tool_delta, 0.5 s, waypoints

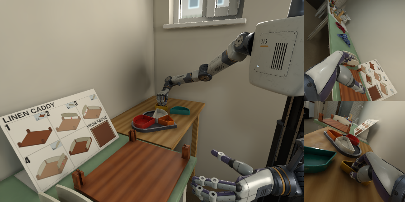R 83 463 1208, -2 94 -35, -66 -28 -70, 1, tips 15 38 124, 21 56 126, 4 53 125, -13 51 122, -28 52 109. L 131 296 336, -78 -1 63, 62 -8 78, 96, tips 15 12 123, 21 -106 124, 4 -106 125, -13 -107 122, -28 -104 102. Base. Camera 494, -1 33 94, 100 2 0

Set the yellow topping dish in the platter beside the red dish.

R503503489500500500499t505536480i498478490m501491494r501493497l501499500 B500500500
